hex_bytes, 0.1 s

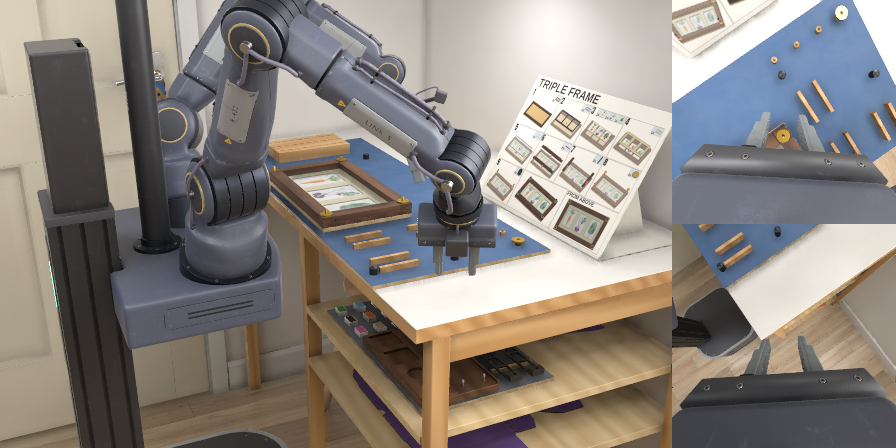R 169 530 1162, 6 88 47, 99 0 -13, 39. L 164 548 1667, 29 95 -15, -29 -6 -96, 39. Camera 653, -1 37 93, 100 3 0

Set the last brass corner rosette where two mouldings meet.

800800800800800800A4F8FD87E87B7E483786DA52
